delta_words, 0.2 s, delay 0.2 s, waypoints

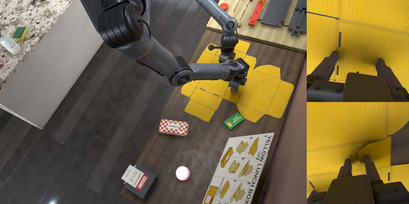R 248 1191 663, 3 100 4, -52 5 -85, 33. L 217 1200 827, 0 100 0, -52 0 -85, 94. Base. Camera 2015, -15 88 45, 99 17 0

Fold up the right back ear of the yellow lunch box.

R left 69 up 32 away 13 tipaway 0 open 44 L left 2 down 8 tipaway 0 open 1 B500500500
